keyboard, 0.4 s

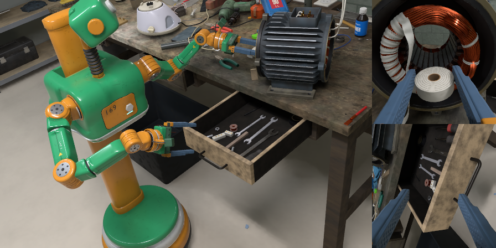R -111 791 987, 69 49 53, -22 84 -50, 76. L 168 681 1320, 90 17 -40, -40 0 -91, 57. Camera 932, -10 59 80, 99 16 0

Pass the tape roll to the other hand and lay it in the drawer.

R> d3 r7 w5 k1 q1 l1 L> a61 r1 s28 i6 e9 j1 x10
